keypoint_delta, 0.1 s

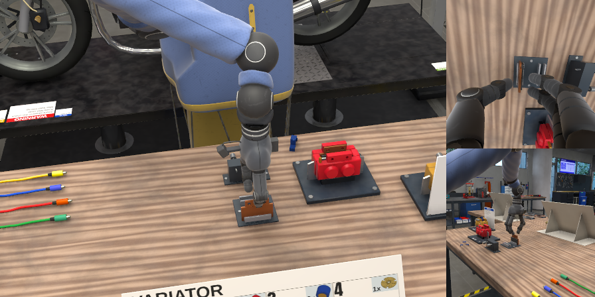R 23 943 1107, -1 100 6, -12 -6 99, 30, tips 0 -27 176, 15 25 178, -15 25 178. Camera 1034, -3 59 81, 100 6 0

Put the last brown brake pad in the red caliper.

R500510500500500507502501493t500504500i500496500m500497500
